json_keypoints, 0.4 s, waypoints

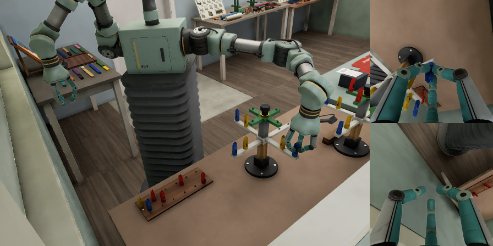R 369 -299 364, 0 0 -100, 37 93 0, 26, tips 0 -21 146, 18 10 146, -19 10 147. L 425 593 202, -8 -8 -99, 70 70 -11, 11, tips 0 10 145, 12 -4 145, -16 -5 145. Base. Camera 1203 400 829, -81 -21 -55, -18 98 -10
{"right": {"points": [368.6, -298.9, 483.8, 360.3, -320.5, 363.8, 377.5, -277.6, 363.8], "thumb": [0.0, -21.2, 146.2], "index": [18.2, 10.2, 146.4], "middle": [-18.6, 10.1, 146.5]}, "left": {"points": [433.7, 602.5, 321.5, 435.5, 603.7, 200.6, 413.9, 582.0, 203.9], "thumb": [0.0, 10.4, 144.9], "index": [12.1, -4.3, 145.5], "middle": [-16.2, -5.3, 145.1]}, "base": [0.0, 0.0, 0.000]}

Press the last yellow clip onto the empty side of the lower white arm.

{"right": {"points": [369.1, -298.1, 483.7, 360.8, -319.5, 363.8, 377.8, -277.0, 363.7], "thumb": [0.0, -21.3, 146.2], "index": [18.2, 10.4, 146.4], "middle": [-18.8, 10.3, 146.7]}, "left": {"points": [450.8, 572.6, 358.0, 459.5, 584.7, 235.6, 423.7, 540.8, 242.0], "thumb": [0.0, 26.4, 145.9], "index": [23.5, -13.0, 146.7], "middle": [-23.3, -13.1, 146.4]}}
